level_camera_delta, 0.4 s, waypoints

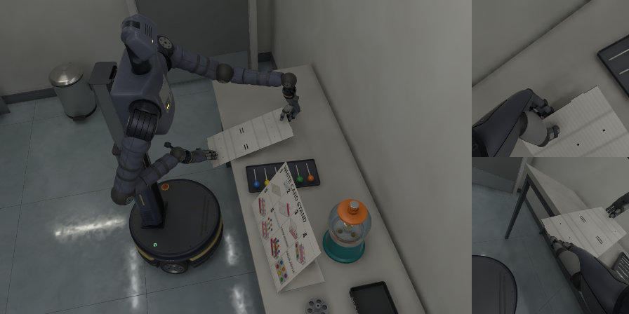R -285 1724 1351, 0 100 0, 70 0 71, 28, tips 56 103 74, 26 141 100, 4 152 103, -18 145 97, -40 123 85. L 150 1599 1523, -53 82 -20, -81 -56 -16, 12, tips 15 -30 124, 21 -56 126, 4 -58 125, -12 -59 122, -28 -61 109. Base. Camera 2453, -4 78 63, 100 6 0

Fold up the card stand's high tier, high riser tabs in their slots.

R500500500500500500501t500500500i501501498m500501500r500500500l500500500 L500500500499500499494t500499499i500503500m500508500r500508500l500502500 B500500501
